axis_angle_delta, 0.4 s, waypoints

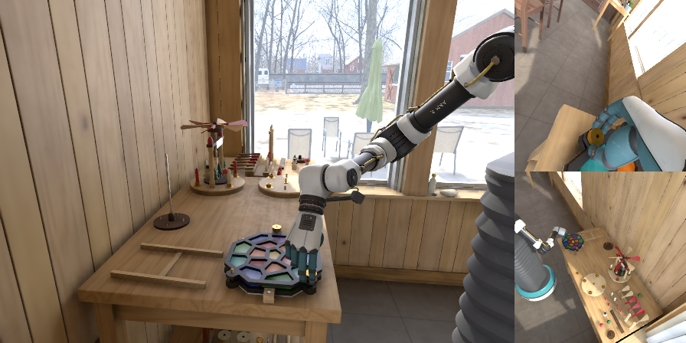R 372 -379 49, 0 0 -100, 86 51 0, 23, tips 14 27 125, 24 65 126, 6 65 125, -10 40 66, -21 39 59. Base. Camera 864 56 489, -59 -76 -29, -79 61 0

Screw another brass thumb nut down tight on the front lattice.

position: -0.2 0.2 0.1; rotation: -0.01 0.00 -1.00 42.5; gripper: 0.4; thumb: 0.5 3.1 -1.2; index: -0.3 -1.6 -0.5; middle: 0.0 -1.3 -0.5; ring: 0.0 0.0 -0.5; little: 0.1 0.1 -0.4
base: 0.0 0.0 0.0
